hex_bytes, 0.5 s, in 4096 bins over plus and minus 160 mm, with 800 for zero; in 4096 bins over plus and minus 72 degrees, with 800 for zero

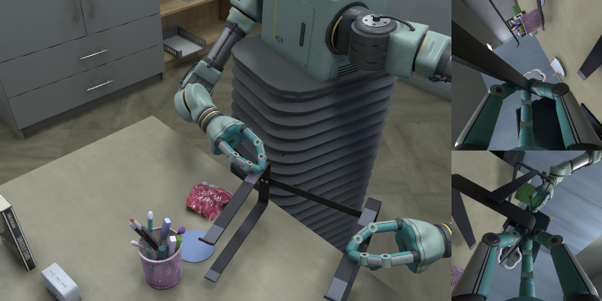R 71 620 711, 61 19 -77, 5 -98 -20, 1, tips 0 -12 146, 6 3 146, -5 4 146. L 231 632 496, -99 10 -11, 9 99 8, 0, tips 0 10 146, 5 -4 145, -5 -4 145. Camera 803, 0 63 78, 100 -1 0

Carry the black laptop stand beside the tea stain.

840AA979C800800800CFF80080080080080080080080080081B5577A2800800800CE4800800800800800800800800800
